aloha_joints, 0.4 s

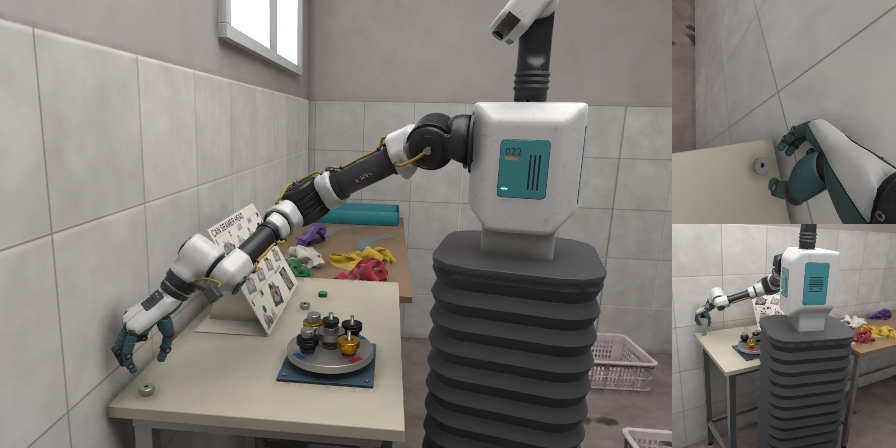R joints -17 63 87 29 -46 42, 364 -648 921, -10 -17 -98, 87 -49 0, 41, tips 15 19 124, 24 75 125, 6 75 125, -10 40 66, -22 39 59. Torso joints 450. Base. Camera 1084 6 1379, -92 -35 -20, -36 93 2
[-0.295, 1.106, 1.513, 0.511, -0.809, 0.725, 0.43, 0.015, 0.019, 0.124, 0.024, 0.075, 0.125, 0.006, 0.075, 0.125, -0.010, 0.040, 0.066, -0.022, 0.039, 0.059, 0.450, 0.000, 0.000, 0.000]

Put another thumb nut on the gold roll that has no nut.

[-0.224, 1.017, 1.462, 0.465, -0.822, 0.638, 0.43, 0.015, 0.018, 0.124, 0.024, 0.075, 0.125, 0.006, 0.075, 0.125, -0.010, 0.040, 0.066, -0.022, 0.039, 0.060, 0.450, 0.000, 0.000, 0.000]
